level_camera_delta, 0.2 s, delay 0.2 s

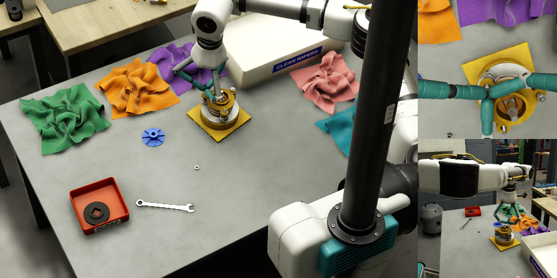R 70 1395 1104, 0 100 0, 99 0 -13, 4, tips 0 -8 166, 8 4 167, -8 4 167. Base. Camera 1468, 5 82 57, 100 -6 0

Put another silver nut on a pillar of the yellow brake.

R501505500500500500496t500502499i496498498m504498498 B500500500
